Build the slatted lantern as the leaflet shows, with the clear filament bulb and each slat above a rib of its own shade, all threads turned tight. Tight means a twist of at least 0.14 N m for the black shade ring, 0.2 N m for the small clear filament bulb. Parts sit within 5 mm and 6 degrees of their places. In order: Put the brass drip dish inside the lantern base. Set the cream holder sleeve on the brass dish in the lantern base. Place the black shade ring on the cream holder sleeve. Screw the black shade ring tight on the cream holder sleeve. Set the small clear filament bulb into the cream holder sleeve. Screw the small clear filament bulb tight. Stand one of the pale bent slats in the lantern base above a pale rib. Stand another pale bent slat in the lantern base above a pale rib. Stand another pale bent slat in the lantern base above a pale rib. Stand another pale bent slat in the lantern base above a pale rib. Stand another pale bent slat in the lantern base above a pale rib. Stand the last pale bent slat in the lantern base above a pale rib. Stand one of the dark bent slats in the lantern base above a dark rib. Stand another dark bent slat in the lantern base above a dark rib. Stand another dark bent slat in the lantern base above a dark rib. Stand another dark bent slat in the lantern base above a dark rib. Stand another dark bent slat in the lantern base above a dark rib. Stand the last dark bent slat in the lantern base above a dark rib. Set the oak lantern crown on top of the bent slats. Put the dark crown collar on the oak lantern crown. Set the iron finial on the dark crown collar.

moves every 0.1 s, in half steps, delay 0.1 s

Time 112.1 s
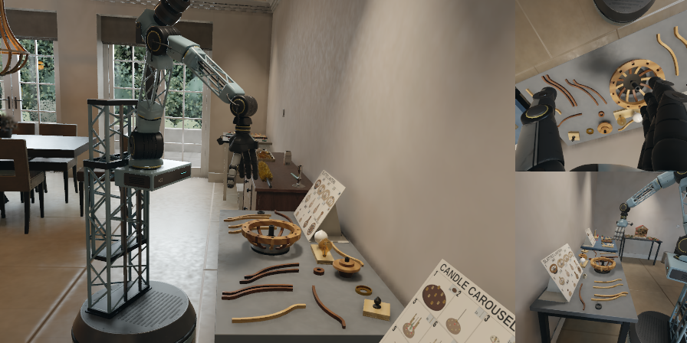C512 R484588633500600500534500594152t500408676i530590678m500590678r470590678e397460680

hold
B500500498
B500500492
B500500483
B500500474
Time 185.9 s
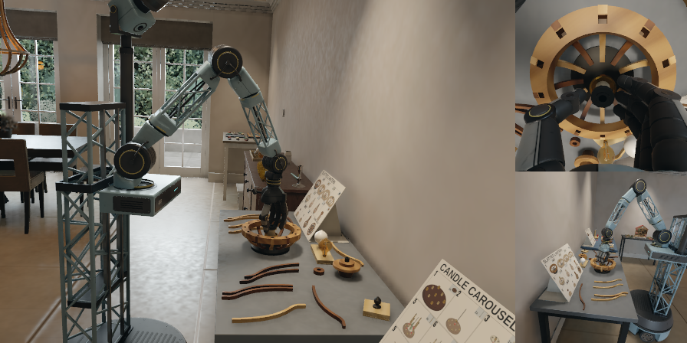C512 R519646666500600499546501589051t500461676i530536678m500536678r470535677e465480635

R502500498502392500500
R502500498500392500500
R502500502500392500500
R504500502500394500500
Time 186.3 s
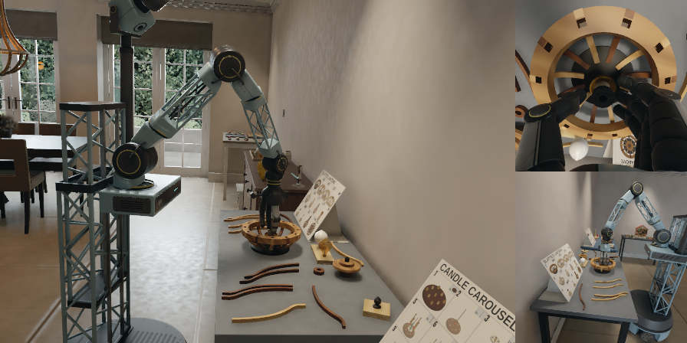C512 R520646666501600499469501595051t500461676i530536678m500536678r470535677e469482623

R502500500500396500500
R502500502500400500500
R502500502500402500500
R502500502500404500500
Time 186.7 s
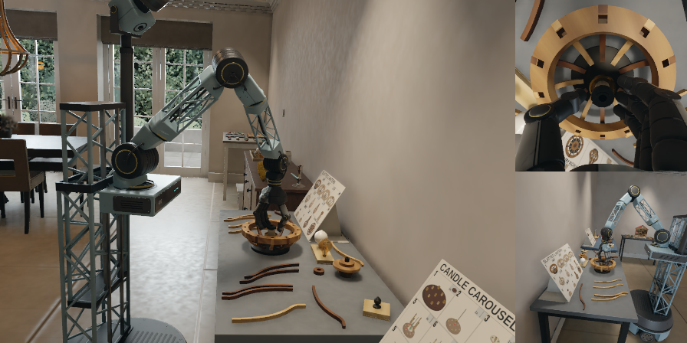C512 R520646666501600499412501547051t500461676i530536678m500536678r470535677e472487612

R500502500500412500500
R500500502500432500500
R500500502500456500500
R500500500500478500500
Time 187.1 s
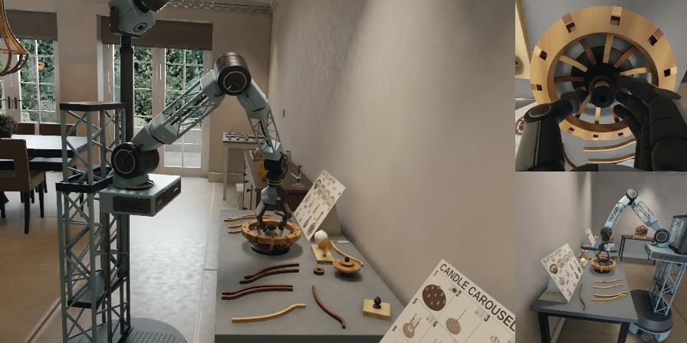C512 R521646666500600499401500487051t500461676i530536678m500536678r470535677e475492603

hold
hold
R500500500
Rt500502500i500498500m500498500r500499500
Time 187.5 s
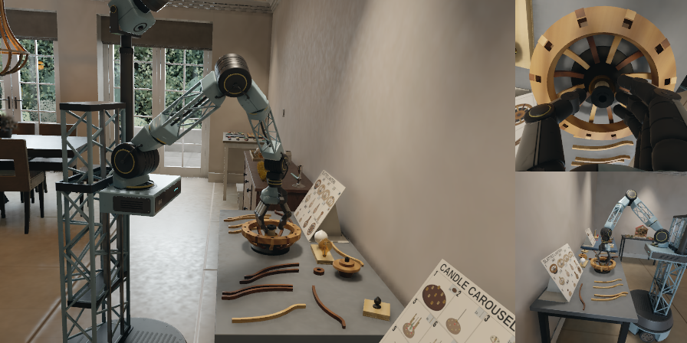C512 R521646666500600499403500477051t500461676i530536678m500536678r470535677e475493601

Rt500506500i500494500m500494500r500495500
Rt500509500i500491500m500491500r500492500
Rt500511500i500489500m500489500r500489501
Rt500511500i500489500m500501500r500489501
Rt500500499i500501500m500499499r500502500
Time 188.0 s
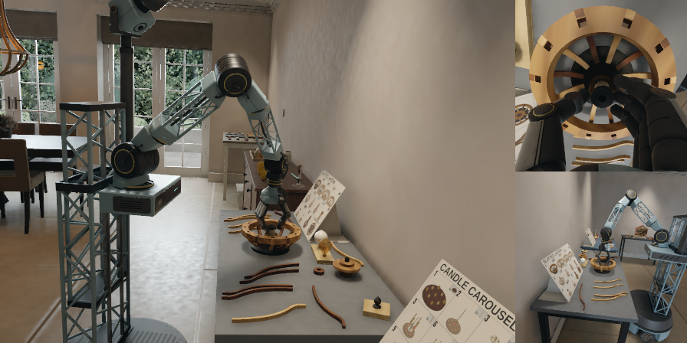C512 R521646666500600499403500477039t500469676i530528678m500531679r470528678e475493601

Rt500503498i500502499m500495498r500503499
Rt500506497i500501499m500491498r500502499
R500500500500510500500t500506498i500499499m500493499r500499499
R500500500500536500500t500508498i500496499m500490498r500496499
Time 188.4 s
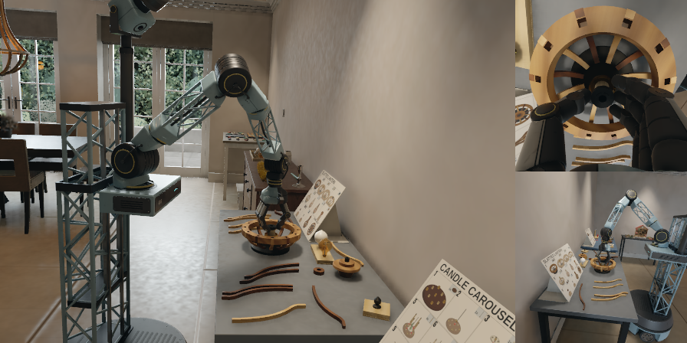C512 R521646666500600499403500477037t500472675i530526677m500532678r470527677e475493601

R500498500500564500500t500508498
R498498500500586500500t500509497r500497499
R498500498500596500500t500511497i500497500m500489498r500497500
R498498498500600500500t500511496m500488497r500497499
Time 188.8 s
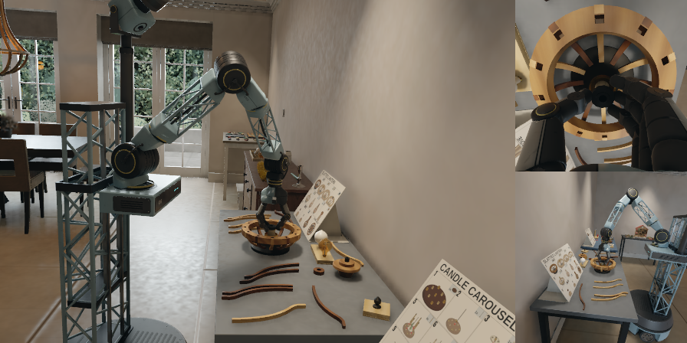C512 R521646666500600499400500510035t500473675i530523676m500531678r470524677e474489607

R498498498500604500500t500512496i500497499m500487497r500497499
R496500500500604500500t500512496i500497499m500486497
R496500500500604500500r500498500
R496498500498606500500
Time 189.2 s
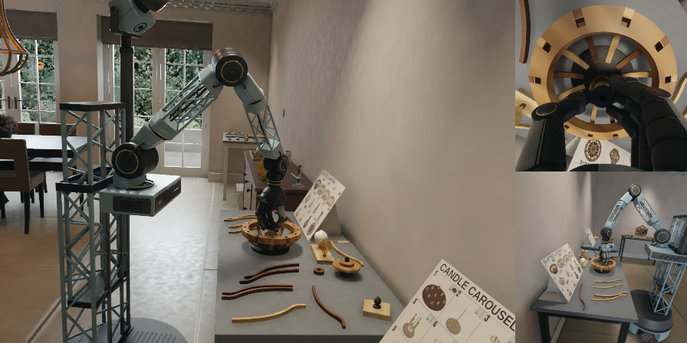C512 R520646666500600500441500580034t500474675i530519676m500531678r470521676e470484618

R496498502498608500500
R498500502498610500500m500485497
R498500502500610500500
R498498502500610500500
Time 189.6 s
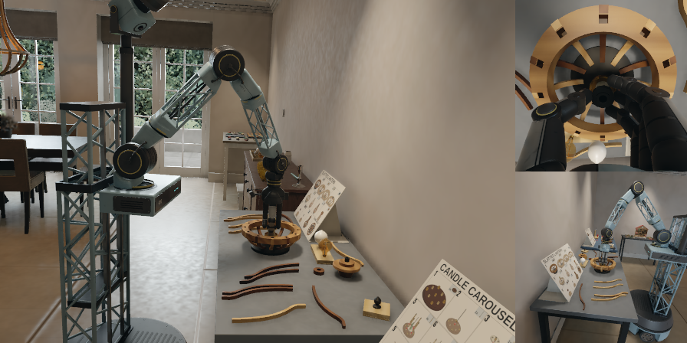C512 R520646666500600499515501599034t500474675i530518676m500531678r470519676e467481630

R498498502498610500500
R500500502498610500500
R500500502498610500500
R502498502500610500500
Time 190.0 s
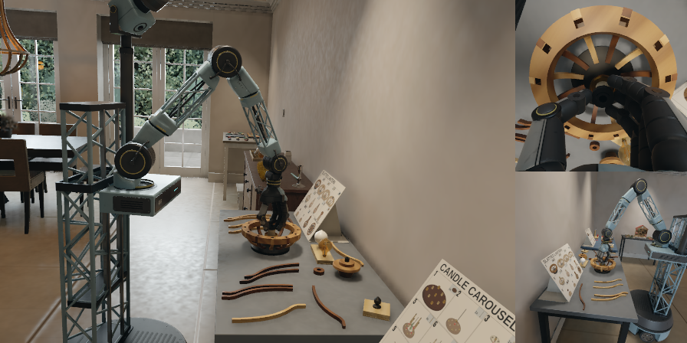C512 R519646667500600500582500557034t500474675i530518676m500531679r470519676e464479641

R502500502500610500500
R502500502498610500500
R502500500498608500500
R504500500500608500500
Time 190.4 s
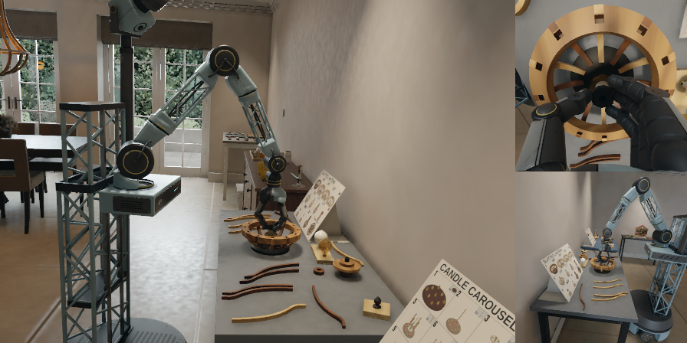C512 R519646668500600500598500481034t500473675i530518676m500531679r470519676e461479653

R504500500500610500500
R504500498500610500500
R504500498500610500500
R504500498500610500500
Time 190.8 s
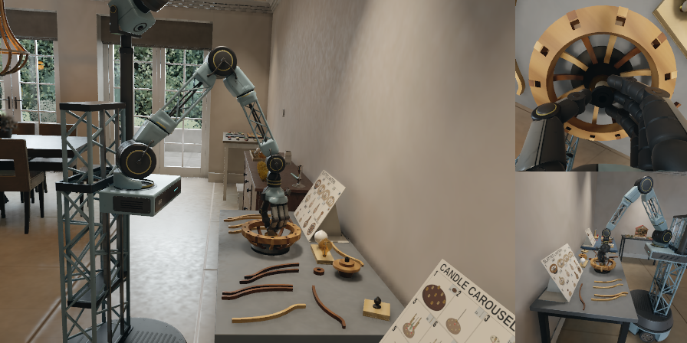C512 R520646668500600500555500416034t500473675i530518676m500530679r470519676e458480663

R504500498500610502500
R502500496500610502500
R502500496500610500500e487512546
R502500496500608500500
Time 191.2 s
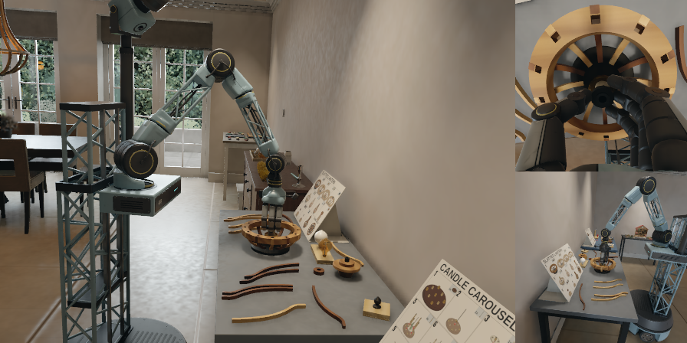C512 R520646668499600501477501403034t500473675i530518676m500530679r470519676e455482674

R502500494500606500500
R502500494500604500500
R500500496500604500500
R500500496500602500500
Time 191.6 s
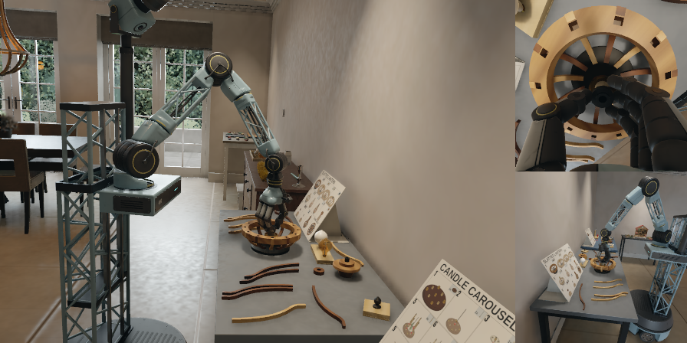C512 R521646668500600501415501447034t500473675i530518676m500531679r470519676e452486684

R500500496498596500500
R498500496498580500500
R498500496500560500500
R498500496500536500500e491516528
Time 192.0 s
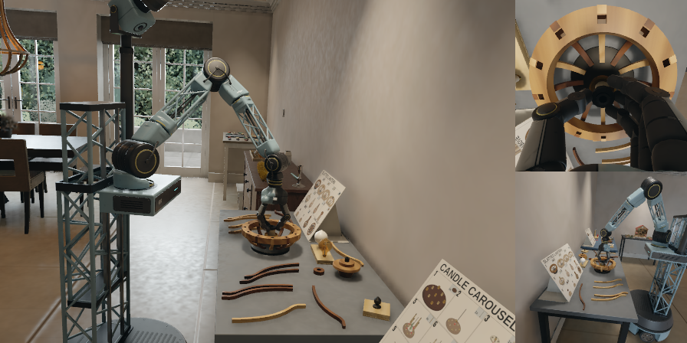C512 R521646668500600501401500513034t500474675i530518676m500531679r470519676e449491694

hold
R500500500500502498500t500512497i500499500m500484496r500499500
hold
Rt500507499i500501501m500486497r500502501
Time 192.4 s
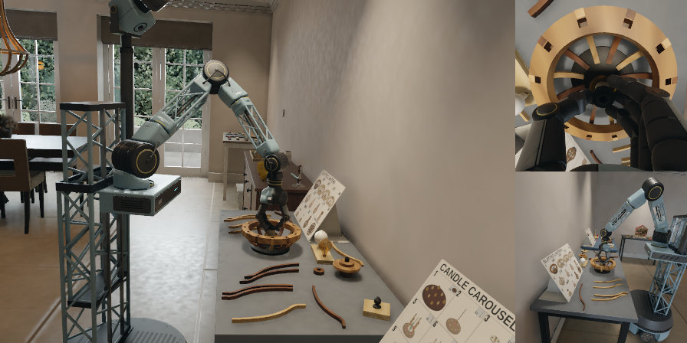C512 R521646667500600501404500529034t500474675i530518676m500531679r470519676e448493698

Rt500508498i500501501m500486496r500501501
Rt500504499m500493499
Rt500500499i500499499m500500501r500499499
Ri500500499m500501500r500499499
Rt500500499r500500499
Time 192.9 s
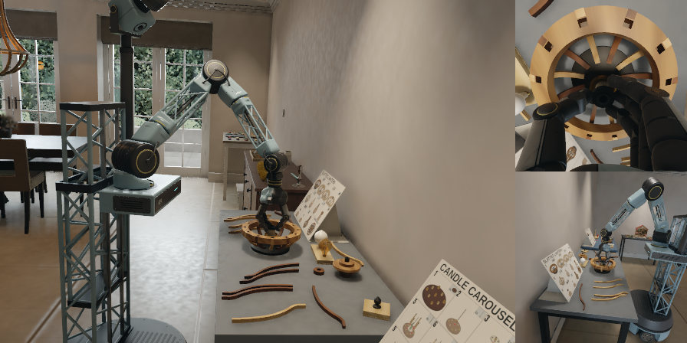C512 R521646667501600501404500528037t500473675i530518676m500533680r470519676e448492698

Rt500499500i500502500m500501499r500502500
Ri500503500r500503500
Rt500494501i500507501m500505500r500507501
Rt500489500i500513501m500507499r500512501
Rt500490500i500513502m500505499r500513502
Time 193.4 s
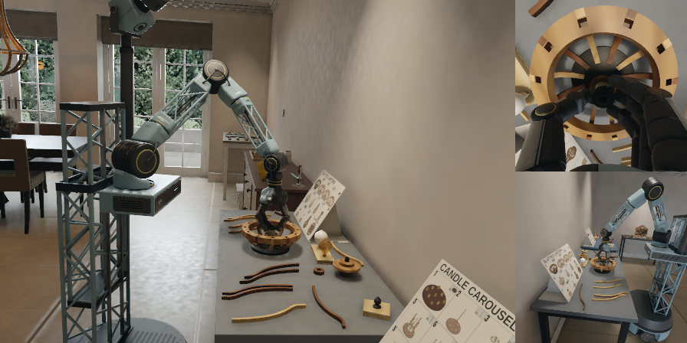C512 R521646667501600501404500528043t500470676i530523676m500536679r470524676e448493698

Ri500510501m500501499
Rt500497500i500506501m500498500
Rm500497500
R500498500500482500500r500502500
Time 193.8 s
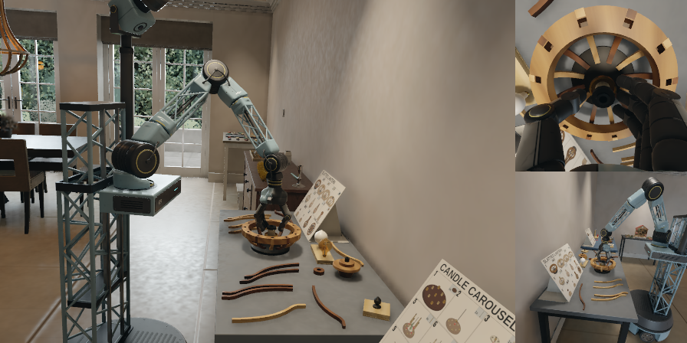C512 R521646667501600501404500528053t500462675i530535677m500538678r470535678e448493698

R500498500500452500500
R500500500500426500500r500501500
R500500500500408500500
R500500502500400500500
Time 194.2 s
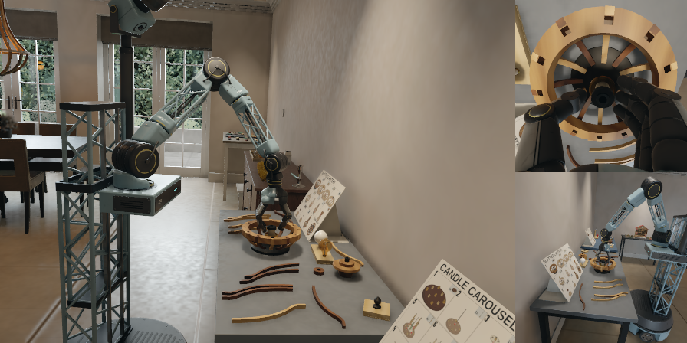C512 R520646668500600501401500490052t500462675i530535678m500537678r470536678e449490693

R500498502500398500500
R500500502500398500500
R500498504500394500500
R498500502500394500500
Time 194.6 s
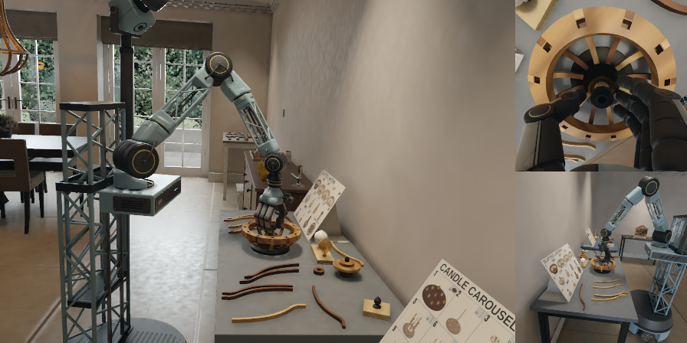C512 R521646668500600501434501425052t500462675i530536678m500537678r470536678e452485683

R498498502500394500500
R498500500500392500500
R498500500500392500500
R496500500500394502500
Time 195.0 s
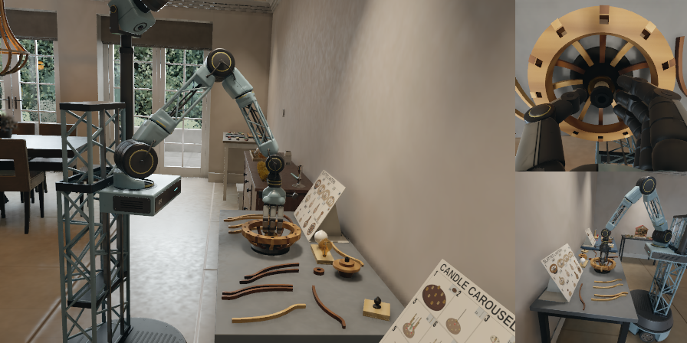C512 R520646668500600500508500400052t500462675i530536678m500537678r470536678e455482672

R496498500500394502500
R498500500500392500500
R498500498502392500500
R498500498502394502500
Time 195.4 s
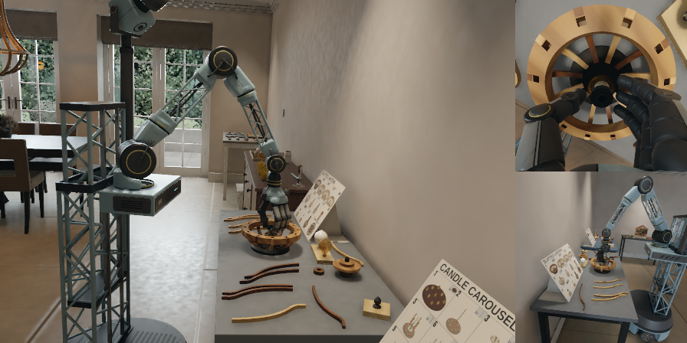C512 R520646668500600499576500435052t500462675i530536678m500537678r470536678e458480662

R498498498500394502500
R498500498500392500500
R498500498500392500500e511498458
R500500496500394500500
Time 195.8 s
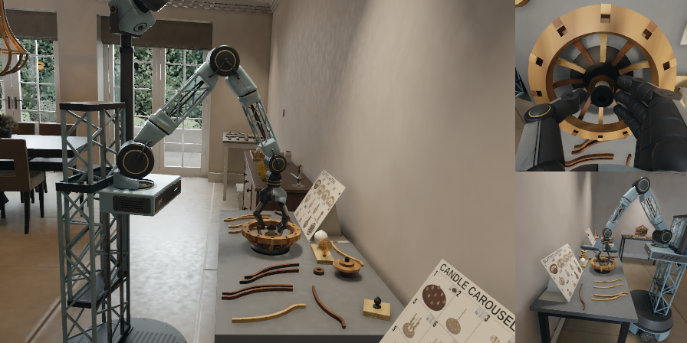C512 R519646667500600499600500508052t500462675i530536678m500537678r470536678e461479651

R500500498500394500500
R500500498500394502500
R500500496500394502500
R502500498502392500500
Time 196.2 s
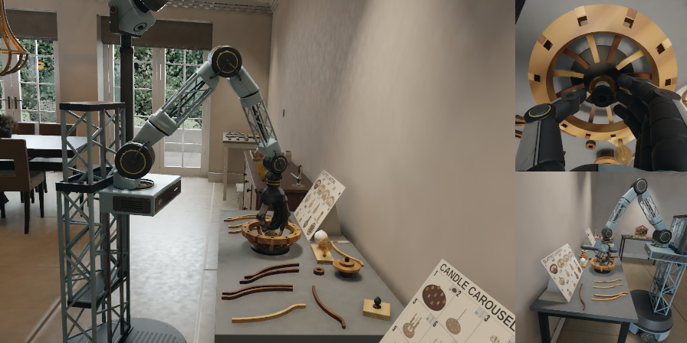C512 R519646667500600499565501576052t500462675i530536678m500537678r470536678e464479642

R500500498502392500500
R502500498500394500500
R502500500500394500500
R502500500500394500500
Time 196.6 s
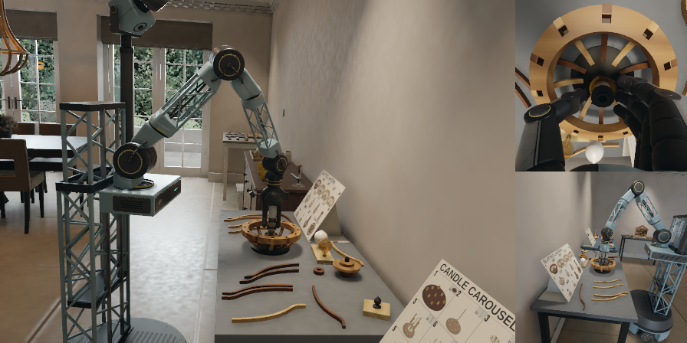C512 R520646666501600499492501600052t500462675i530536678m500537678r470536678e467481630

R502500498500392500500
R504500500500396500500
R502502502500402500500
R502500502502418500500
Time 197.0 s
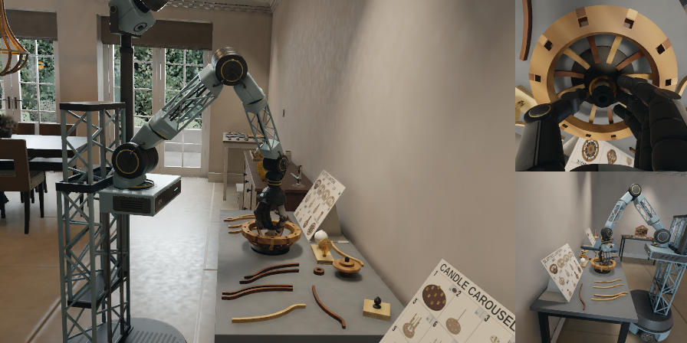C512 R520646666501600499425501566052t500462675i530536678m500537678r470536678e471484619

R500500502500438500500
R500500500500462500500
R500500502500482500500
R500500500
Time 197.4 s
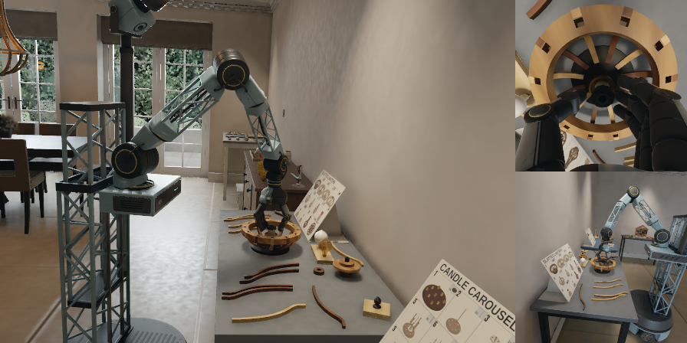C512 R521647666501600499405501531052t500462675i530536678m500537678r470536678e473487611

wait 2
Rt500502500i500498500m500497500r500497500
Rt500506500i500494500m500493500r500494500
Rt500509500i500491500m500490500r500491500
Rt500511500i500489500m500489500r500489500
